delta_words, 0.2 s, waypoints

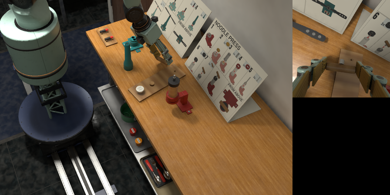R 86 1352 1344, 42 91 4, 63 -26 -73, 83. Camera 2241, 0 78 62, 100 0 0

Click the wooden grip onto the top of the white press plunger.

R right 2 up 32 near 28 tipnear 8 ccw 12 tipright 3 close 13
